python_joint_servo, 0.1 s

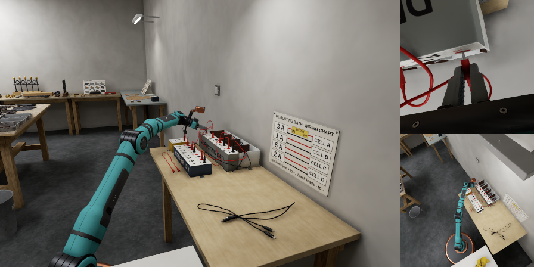R joints -39 45 48 -66 61 81, 1038 559 142, 86 -33 -39, 36 93 0, 10. Camera 77 -890 619, 51 81 -28, 85 -53 1
arm.servo_j([-0.679, 0.792, 0.840, -1.152, 1.065, 1.421])
arm.gripper.move(0.010)

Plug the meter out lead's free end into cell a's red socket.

arm.servo_j([-0.680, 0.791, 0.851, -1.154, 1.061, 1.431])
arm.gripper.move(0.000)
